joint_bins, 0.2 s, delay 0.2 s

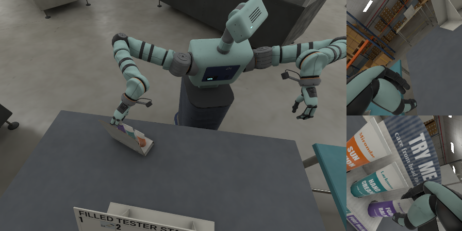R joints 100 130 -87 131 88 -96 90, 367 -549 117, -14 -33 -93, 77 -63 11, 16, tips 14 26 104, 18 54 105, 4 55 105. L joints 127 88 -81 128 109 -93 99, 482 200 222, 14 0 -99, -99 0 -14, 21, tips 13 -22 104, 18 -56 106, 4 -56 105. Torso joints 167. Base. Camera 790 -369 735, -57 9 -82, 13 99 3

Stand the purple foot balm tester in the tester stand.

139 129 138 124 148 110 122 52 128 128 128 128 128 128 128 128 128 129 128 128 128 129 127 128 68 128 128 128 128 128 128 128 128 128 127 128 128 128
